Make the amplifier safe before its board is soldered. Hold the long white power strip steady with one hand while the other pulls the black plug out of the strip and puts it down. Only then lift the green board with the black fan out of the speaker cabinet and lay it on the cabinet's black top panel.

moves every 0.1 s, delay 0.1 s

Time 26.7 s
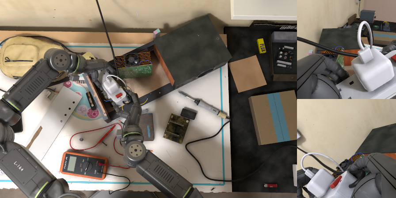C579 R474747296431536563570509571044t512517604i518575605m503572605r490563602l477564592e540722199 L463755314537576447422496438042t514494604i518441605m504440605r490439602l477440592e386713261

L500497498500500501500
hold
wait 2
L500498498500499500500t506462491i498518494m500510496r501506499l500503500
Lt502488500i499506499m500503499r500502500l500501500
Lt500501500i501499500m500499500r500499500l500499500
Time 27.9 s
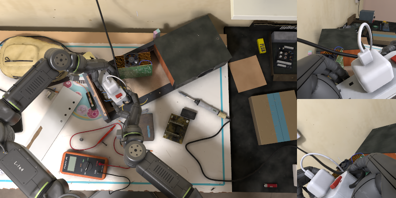C579 R474747296432536563570509571044t511517604i518575605m503572606r490563602l477564592e540722199 L463755313537576447421496438049t514498604i518437605m503437605r490436602l476436592e387713261

Lt499499500i500490500
Lt499497501i500494500m500494500
Lt499496500l501499500
L500499497500499500500t499497500
L499498497499498500500
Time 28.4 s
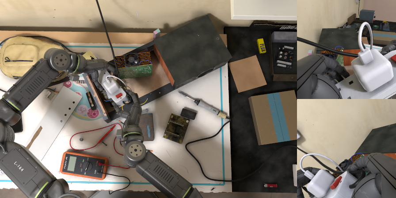C579 R474747296432536564570509571044t510517604i518575605m503572606r490562602l477563592e540722199 L463755313537576447422495438057t513496605i518427605m503427605r490426602l477424591e387713261

L497495499t500499500
L494490503500499500500
L491483508t500499500
L489476514501501499500
L486471519
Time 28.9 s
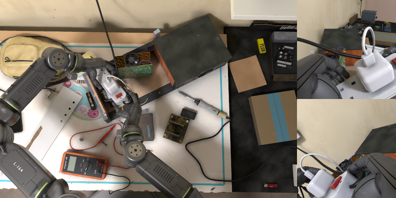C579 R474747296432536564570509570044t510517604i518575605m503572606r490562602l477563592e540722199 L461752315538576447423495437056t513495604i518427605m503427605r490426602l477424592e387713261

L484470523
L482474526501500500500
L480481527502500501500
L479492528504500501500
L478500528506500501500
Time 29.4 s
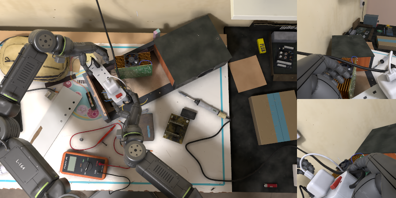C579 R474747296432536564570509570044t510517604i518575605m503572606r490562602l477563592e540722199 L453742327538577448422496438056t513495604i518427605m503427605r490426602l477424592e392713267

L479507527506500501500
L480509524506500501500
L485508517505500501500
L490506511
hold
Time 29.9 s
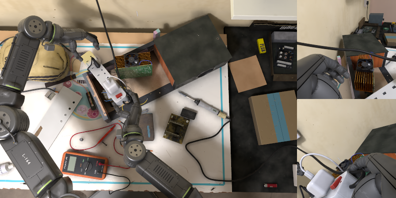C579 R474747296432536564570509570044t510517604i518575605m503572606r490562602l477563592e540722199 L445745338537581454422500437056t513495604i518427605m503427605r490426602l477424592e397713272

hold
hold
Lt500499500m500501500
L500500497t500493500i499506500m500506500r500506500l500506500
L501502496t500488500i499511500m500512500r500511500l500512500
L502506495t500488500i500512500m500512500r500512500
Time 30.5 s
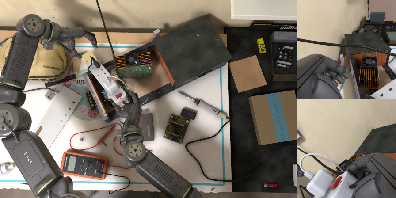C579 R474747296432536564570509570044t510517604i518575605m503572606r490562602l477563592e540722199 L444746339537581455422500437045t513489604i517432606m503432606r490431603l477431592e398713272

L504509493t500496500i500502500m500501500r500506500l499504500
L505512492500500499500t501481496i500509498m500505498r500505500l500504500
L506514491499499499500t500498500i500504500m500503500l500503500
L506514491t500496499i500504499m500503499
L506515491499499499500t502483494i500512497m500507498
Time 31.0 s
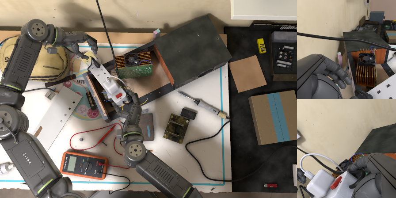C579 R474747296432536564570509570044t510517604i518575605m503572606r490562602l477563592e540722199 L446752337538580454422500437024t513477604i518442605m503440605r490440603l477438592e396713270

L505514491t500503501i500499500m500501500
L505513491
L505512492t499514503i500493502
L504510492500499500500t499506501
L504508493
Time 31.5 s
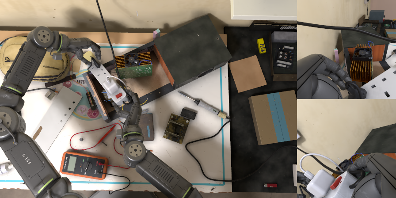C579 R474747296432536564570509570044t510517604i518575605m503572606r490562602l477563592e540722199 L448758334539580454423501437027t513480604i518441605m503441605r490440603l477439592e394713269

L503506494t500501500
L503505494
L502503495t500502500
hold
Lt500502501
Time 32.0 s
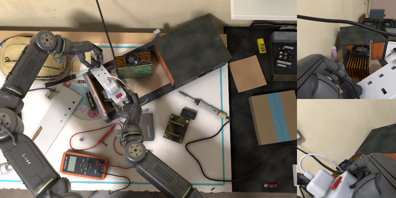C579 R474747296432536564570509570044t510517604i518575605m503572606r490562602l477563592e540722199 L449761332539580454423501436027t512480604i518441605m503441605r490440603l477439592e394713268

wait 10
Lt501503500
hold
hold
hold
hold
hold
hold
Lt500501500
hold
hold
hold
hold
hold
Lt500501500
hold
hold
hold
hold
hold
hold
hold
Lt500500501
hold
hold
L501499498t500498500i500502500m500502500r500503500l500502500
L502499499t500494500i500505500m500504500r500506500l500505500
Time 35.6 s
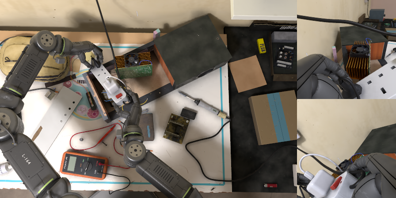C579 R474747296432536564571509570044t509517604i518575605m503573606r490562602l477563592e540722199 L449760332539580454423500436026t513480605i518441605m503442605r490441603l477439592e394713268

Li500505500m500504500
Lt500494500i500505500m500499500l500505500
Lt500494500i500505500r500500499l500505500
Lt500494499i500505500m500498500l500505500
Lt500498499i500506500l500505500
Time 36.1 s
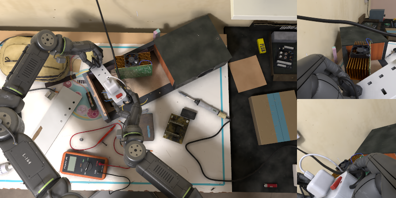C579 R474747296432536564571509570044t509517604i518575605m503573606r490562602l477563592e540722199 L450760333539580454423501436017t513474605i518447606m503442605r489443602l477447592e394713269

Lt501488496i500506498m500504499r500502499l500503500
Lt503471487i499515494m500509498r500504499
Lt506458474i499523488m500513495r501505499
Lt507456470i499525487m501513495r501506498
Li499525487
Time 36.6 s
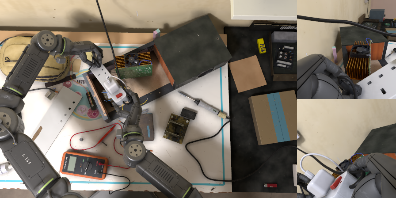C579 R474747296432536564571509570044t510517604i518575605m503572606r490562602l477563592e540722199 L450761333539580454423501436013t512471604i517449605m503443605r490443602l477450592e394713269

Lt508457470m501514494r500507498
hold
Lr500507498
hold
L500498498500500500500
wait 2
L500498499498500499500
L500497499496500497500
L499497500494500495500
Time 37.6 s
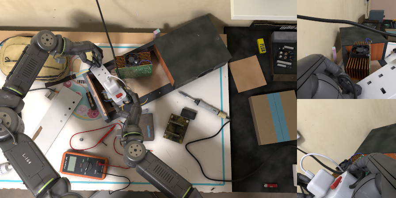C579 R474747296432536564571509570044t510517604i518575605m503572606r490562602l477563592e540722199 L450761333540579453423501436012t513470604i518449606m504443606r490443602l477450592e394714269

L499497500492500494500
L498497500490500493500
L498497500490500493500
L498496500491500494500
L499496500493500496500r500505499
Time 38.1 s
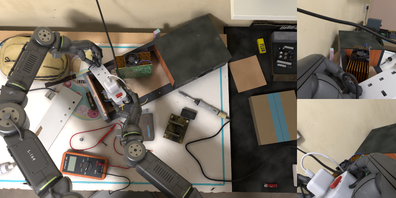C579 R474747296432536564571509570044t510517604i518575605m503572605r490562602l477563592e540722199 L449760333548567443423501436010t510468603i518448606m504444605r490445602l477450592e399715273

Li498527486r500505499
L500498498498500499500m500514494r500505499l500501500
hold
Lt510459471r500503499
hold
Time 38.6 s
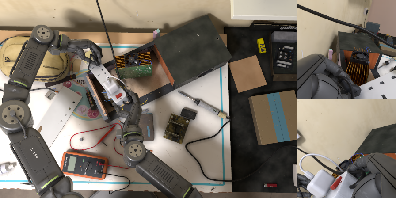C579 R474747296432536564571509570044t510517604i518575605m503572605r490562602l477563592e540722199 L449759334549564441423500436010t509468603i518448606m503444605r490451600l477450592e400715274

Lt509464477i498524489m501512495r500502500
Lt508469483i499520491m501511496r500500501
hold
Lr500501500
Li492514494
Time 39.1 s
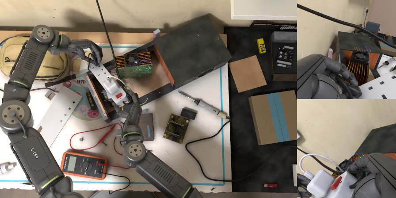C579 R474747296432536564571509570044t510517604i518575605m503572605r490562602l477563592e540722199 L449759334549564441423500436006t506466602i525453604m504441606r490452601l477451592e400715274

hold
hold
L499497498t513472485i495517492m500515495r500501500
L498496499
L496494499501499500500
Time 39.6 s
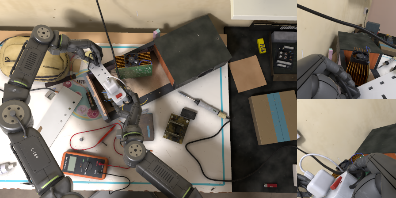C579 R474747296432536564571509570044t510517604i518575605m503572605r490562602l477563592e540722199 L449759334549564441423500436008t504466602i518449605m503441606r490454600l477451592e400715274

L494493500501498501500
L489492499502496503500
L483493499503493505500
L478496497505490507500t513470484i499519492m501513496r500501500l500501500
L474499496507487508500t513468482i499521491m501514495
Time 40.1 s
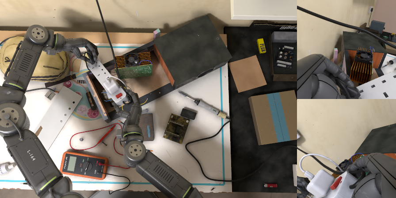C579 R474747296432536564570509570044t510517604i518575605m503572605r490562602l477563592e540722199 L445758334550567445427499432009t504466602i517449605m502441606r490454600l477451592e398715272

L473503496508485510500t514465478i500523489m502515494r500502500e471496473
L473507496509484511500t516462474i500525487m502517493r501502499
L476511499509483512500t517461473i498525487r501503499
R500498497 L478514500509483512500m501518493
L480516502509482512500t520464475
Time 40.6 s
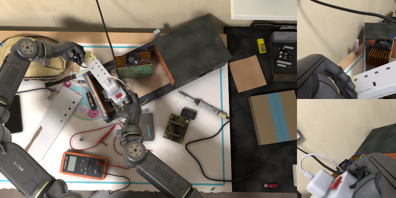C579 R474747296432536564570509571044t510517604i518575605m503572605r490562602l477563592e540722199 L433762335548582468447498415002t498462600i518454604m503440607r490456600l477452592e384711258

L481517503510482512500
L482518503510483511500
L484519503509484511500t521466476m499520492l500501500
L488521503508486509500
L492524503506489508500
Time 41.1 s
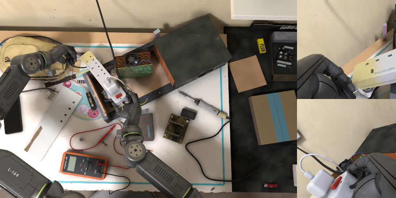C579 R473747296432536564570509571044t510517604i518575605m503572605r490562602l477563592e540722199 L425771338539592490470503405000t496458598i518459603m504441607r490454601l477452592e381706253

L498527503504492505500
L503530503
L505530502501498502500
L507528502501499501500
L505524500
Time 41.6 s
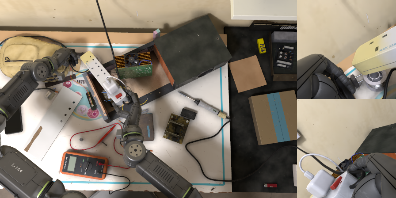C579 R473747296432536564570509571044t510517604i518575605m503572605r490562602l477563592e540722199 L425784340535594496476505403000t495457597i517459602m504441607r490453601l477452592e383708257

L504521500
L502516499
L501512499
L500507498
L501504498
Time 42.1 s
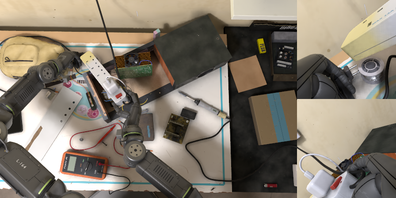C579 R474747296432536564570509571044t510517604i518575605m503572605r490562602l477563592e540722199 L426792340535594496477505403000t495457597i517460602m504442607r490453601l477452592e385713259

hold
hold
hold
hold
L500498498t520474484i499512493m500516493r500502499l499498501
Lt516494499i500494501m499503497r500491501l498490502
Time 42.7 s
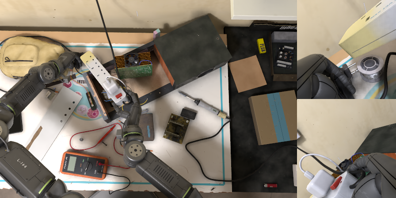C579 R474747296432536564570509571044t510517604i518575605m503572605r490562602l477563592e540722199 L427792340535594496477505403000t495457597i517460602m504442607r490452602l477452592e385713259

L500497498t515524508i501473504m499489499r499480501l499478501
Lt512538508i501469503m499485499r500476501l499477500
Lt511541504i499472500m499485499l501481497
Lt510528500m500491500r501489499
Lt506510499i499495499
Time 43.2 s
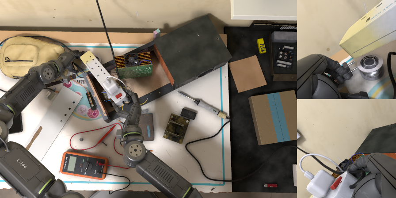C579 R473747296432536564570509571044t510517604i518575605m503572605r490562602l477563592e540722199 L426792340535594496477505403060t509497604i518425605m503425605r489427603l476425591e385713259

Lt504500500m501500500
Lt500496501m500501500l500499500
hold
L500495498t500497501
L500492498t500498500l500501500
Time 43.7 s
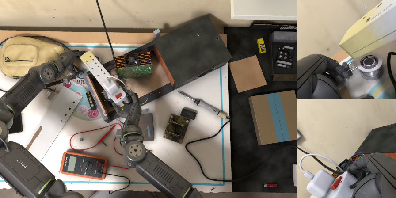C579 R473747296432536564570509571044t510517604i518575605m503572605r490562602l477563592e540722199 L426792340535594496477505403059t513496605i517425605m503425605r490425602l477423591e385713259

L500486498t500499500
L500480498
L499470499t500501500l501501501
L497461499
L496451499
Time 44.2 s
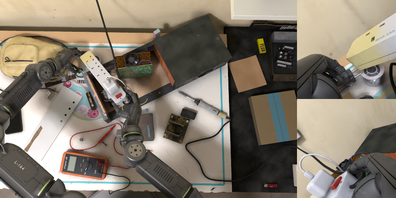C579 R473747296432536564570509571044t510517604i518575605m503572605r490562602l477563592e540722199 L426783340535594496477505403058t513495605i517425605m503425605r490425602l477424591e383708257

L494443499l500499500
L495440498500501499500
L497442497499502499500
L504449493498506497500
L512459489496510495500
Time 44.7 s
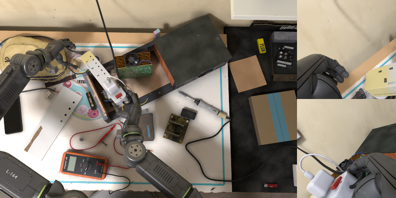C579 R473747296432536564570509571044t510517604i518575605m503572605r490562602l477563592e540722199 L424759340535593495474504403058t513496605i517425605m503425605r490425602l477424591e381700251

L521469485495514492500
L527477482494517491500
L532482480493519490500
L534484479492520490500
L534484479492520489500
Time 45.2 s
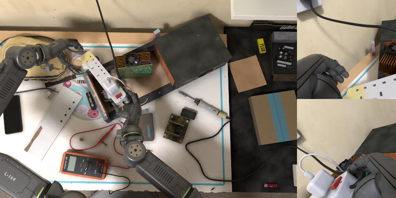C579 R473747296432536564570509571044t510517604i518575605m503572605r490562602l477563592e540722199 L436749333543587477452500412058t513496605i517425605m503425605r490425602l477424591e381704252

L534484479492520489500
L534485479492520489500
L534486479492520490500
L532490479492518491500
L529495479494515492500
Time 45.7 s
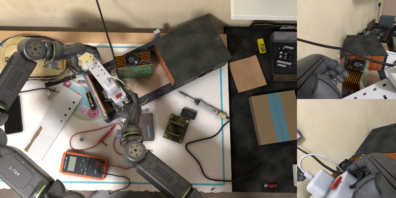C579 R474747296432536564570509571044t510517604i518575605m503572605r490562602l477563592e540722199 L451743324545576454429500430058t513496605i517425605m503425605r490425602l477424591e385708259

L524504479496511494500
L520513480498506496500
L515519482
L512522484
L509521486500500500500
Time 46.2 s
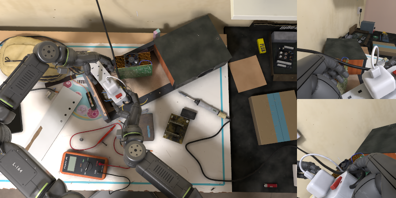C579 R474747296432536564570509571044t510517604i518575605m503572605r490562602l477563592e540722199 L459748316545572447422502437058t513496605i517425605m503425605r490425602l477424591e386709260

L508519488
L506514491
L504509494
L502505496
L501502497
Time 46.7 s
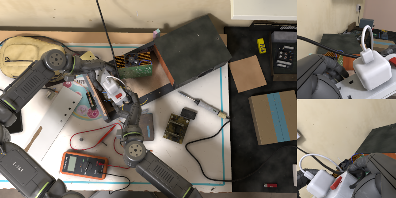C579 R474747296432536564570509571044t510517604i518575605m503572605r490562602l477563592e540722199 L462755313545572446422501437058t513496605i517425605m503425605r490425602l477424591e386710260

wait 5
L500499499
hold
hold
hold
Lt500499500i500504501m500503500r500503500l500503500
Lt500497500i500507501m500505500r500505500l500505500
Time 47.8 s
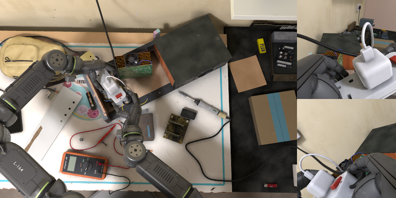C579 R474747296432536564570509571044t510517604i518575605m503572605r490562602l477563592e540722199 L462755313545572446422501437058t513496605i517425605m503425606r490425602l477424591e386710260

Li500506500l499505500
Lt500497500m500505500r500505500l499500499
Lt500497500i500504500m500505500r500505500l499495499
Lt500502500i500505500m500505500r500505500
Lm500506500r499505500
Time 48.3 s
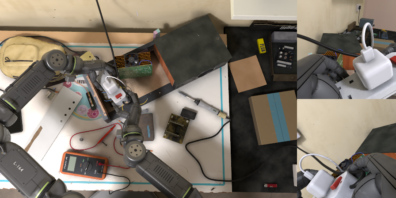C579 R473747296431536563570509571044t510517604i518575605m503572605r490562602l477563592e540722199 L462755313544572446422501437048t513493605i517433605m503433606r490432602l477428593e386710260

Li500505500m500506500r499505500
Lt500490499i500504499m500502499r500505500
Lt502470495i500513497m500506498r500504500
Lt504454485i500522493m500511496r501506499l500502500
Lt505452482i500525492m500513495r500508498
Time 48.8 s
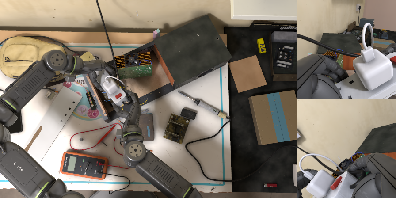C579 R473747296431536563570509571044t510517604i518575605m503572605r490562602l477563592e540722199 L462755313545572446422502437043t513492605i517437605m503436605r489436602l477425592e386710260

Lt505451481i499528491m501517495
Lt505452480l500502500
Lr501508498
Ll500502500
hold
hold
Ll500502500
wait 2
R500499498500500500500
Ll500502500
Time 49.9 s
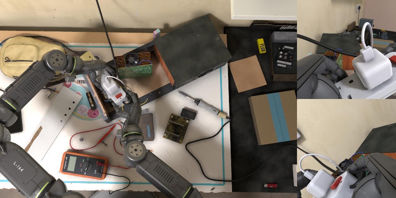C579 R473747296431536563570509571044t510517604i518575605m503572605r490562602l477563592e540722199 L462755313544572446422502438042t513491605i516437605m504437605r490437602l477432592e386710260

hold
hold
R500499498
Ll500502500
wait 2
Ll500502500
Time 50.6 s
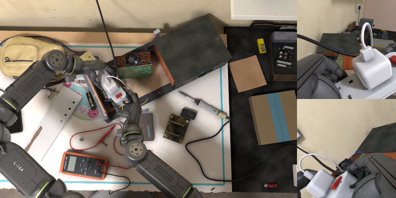C579 R474747296431536563570510571044t510517604i518575605m503572605r490562602l477563592e540722199 L462755313545572446422502437042t513491605i516437605m504437605r490437602l477435592e386710261

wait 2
R500499498
Li501528490r500508498l500502500
Rt508544478i499468494m500482496r500501500l500501500
Rt505527493i499481500m500490499r500508501l500505500 L500498498
Rt503495502i499500502m500504500r500517501l500514499
Rt503479501i499508501m500511500r500520500l500519496
Rt503476499i499509499m500512499r500515499
Ri500508498
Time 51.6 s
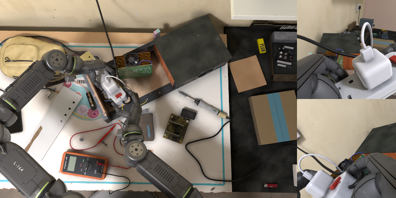C579 R474747296431536563570509571053t512511606i518578606m503576606r490576604l476576591e540722199 L462755313545572446422502437042t513491605i518437605m504437605r489437602l477436592e386710261

Rt500493498i500505498m500503499
hold
Rt500502500i500501500m500499500
Ri500499501
Ri500498501
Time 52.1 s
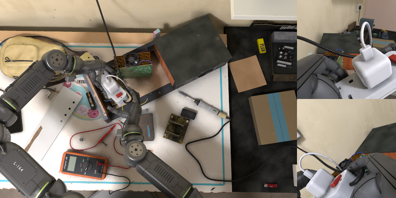C579 R474747296431536563570509571078t513495604i518588604m503584605r490584602l477584588e540722199 L462755313545572446422501437042t514491605i518437605m504437605r489437602l477437592e386710261

R500498497i500497501e499504500 Lt503451480m500516495l500502500
R501497496501500500500i500496501e500508499
R503496495e502509498
R506495494500500499500i500496501e504509497 L500497498
R510493493e509509494 L501496498
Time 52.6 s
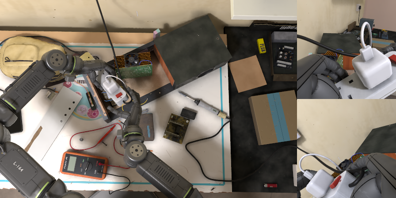C579 R474746296431536563570509571076t513495604i518585605m503583605r490584602l477584588e541725198 L462755313545572446422501437042t513491605i518437605m503437605r489437602l477437592e386710261

R514491490499499499500e513506493 L500494500
R519487486499499499500e520498490 L498492502500499499500
R523484482 L495492507499497499500
R525480479500499499500 L492494512498493498500
R526478476i500501499 L489496517497490496500
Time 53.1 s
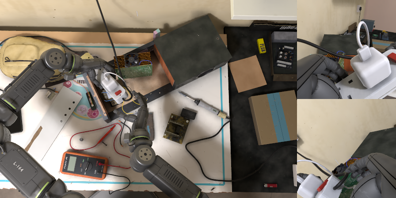C579 R481742291431538562569509571075t513495604i518582606m503583605r490584602l477584588e550724193 L461753315546571447423502436042t514491605i518437605m503437605r489437602l477437592e386710261

R527475474 L486497520497487494500t502451480l501502500
R525475473e529477480 L485497521496484493500
R522478475i500501500e516482488 L486497520495482492500e496509496
R517482480e518481485 L489497519494481492500e495512495
R513487485e512488488 L492497520494480492500e496513496
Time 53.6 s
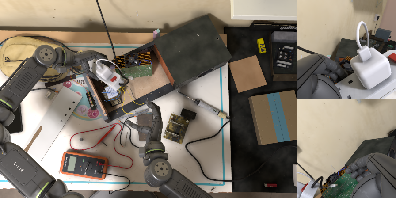C579 R492732281431538562569508572076t513495604i518584605m503583605r490584602l477584588e562717185 L456752324564562454439503421042t513491605i518437605m503437606r489437602l477437592e385712259

R509491490 L496497522495479494500e498512496
L501496524497479496500e499510498
L506496526499479498500e502506503
L509499529500479502500e506499508
L510503532501480506500
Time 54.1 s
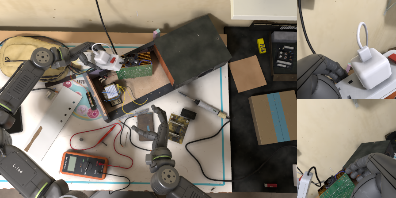C579 R495730278431538562569509572076t513495604i518584605m503583605r490584602l477584588e564714183 L456752336579554472466502406042t512491605i518437605m503437606r489437602l477437592e385716259

L510507534503482510500
L509511534504484513500
L507515533504486516500
L504518531503488517500
L502521528503491517500
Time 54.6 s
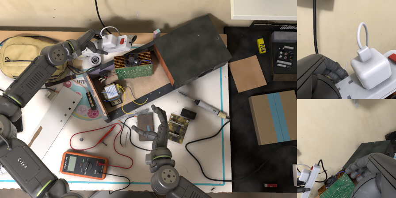C579 R495730278431538562569509572076t513495604i518584605m503583605r490584602l477584588e564714183 L460757351574567493490501401042t512491605i518437605m503437606r489437602l477437592e392712267

L499523523503494517500
L497525517503498517500
L495526512503501517500
L493527508503503516500
L492528507502504515500
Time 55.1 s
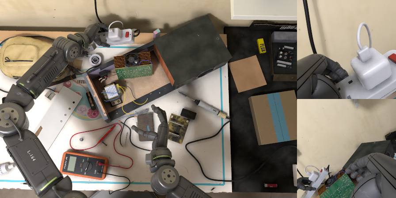C579 R495730278431538562569509572076t513495604i518584605m503583605r490584602l477584588e564714183 L458769361556583499494503400042t512491605i518437605m503437606r489437602l477437592e400714273

L492529506502504515500t506448476i499529490m501518494r501506499l500502500
L492528506502504514500t506447476i499531489m501520494
L493526504502503513500
L494524502501503511500
L495521500501502508500
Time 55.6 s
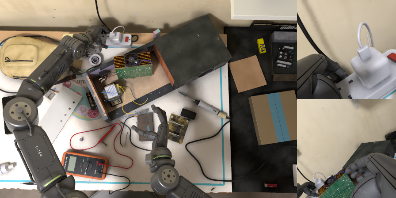C579 R495730278431538562569509572076t513495604i518584605m503583605r490584602l477584588e564714183 L455782364538593499488504401041t514491605i519438605m504438606r490437602l477437592e405718277

L496519498501501506500
L497516497
L498514496
L499511496
L499508496
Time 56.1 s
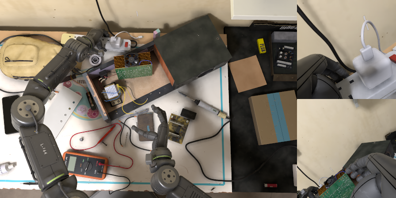C579 R495730278431538562569509572076t513495604i518584605m503583605r490584602l477584588e564714183 L453791364531595499486503401041t514491605i519438606m504438606r490437602l478437592e408720278

L499505496
L499503496
L500500497
hold
hold
